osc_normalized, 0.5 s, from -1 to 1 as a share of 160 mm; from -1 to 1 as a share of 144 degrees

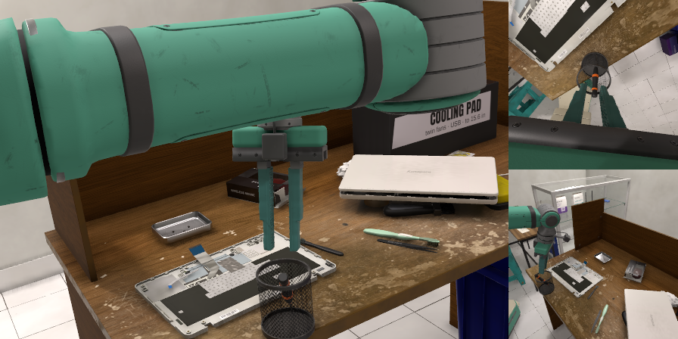R 607 -126 895, -27 0 -96, 2 -100 0, 26. Camera -182 -339 1323, 89 28 -36, 26 -96 -9

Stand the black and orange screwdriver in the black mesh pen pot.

[-0.006, -0.001, 0.400, 0.003, -0.167, -0.001, -0.09]
